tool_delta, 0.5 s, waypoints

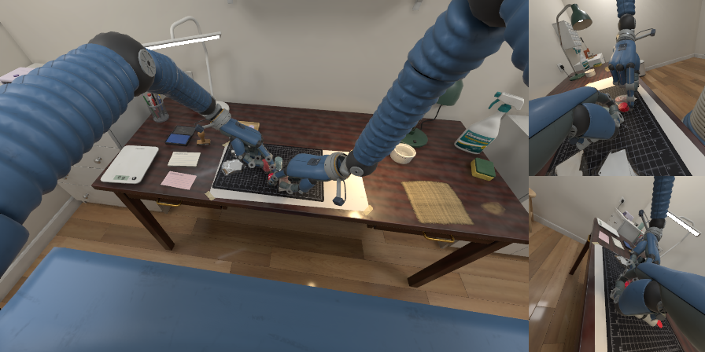R 126 693 511, -3 99 14, -83 -10 55, 0, tips 56 124 151, 50 176 193, 9 64 103, -19 60 95. L -60 691 630, 8 96 -28, -100 9 1, 0, tips 56 -124 151, 50 -175 193, 9 -65 103, -18 -60 95. Camera 703, 0 76 65, 100 0 0

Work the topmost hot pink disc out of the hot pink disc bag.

R503498497502500501500t500500500i500498502m500500501r500500500 L497501507500500500500t499499500i500500500m500500500r500500500
